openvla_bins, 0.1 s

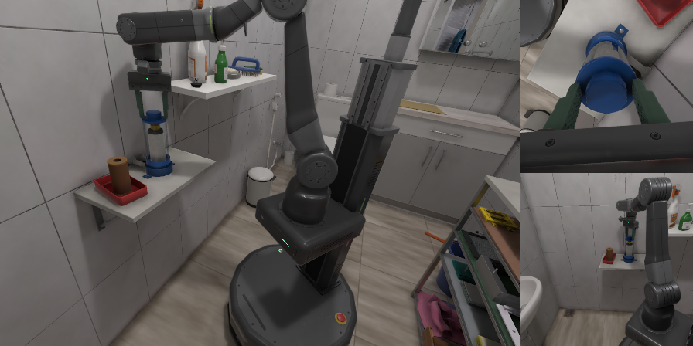R -326 -182 753, -11 87 48, -94 6 -32, 56. Base. Camera 443, 11 -87 -49

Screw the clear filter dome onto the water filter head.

128 128 128 134 92 109 130 128 128 128
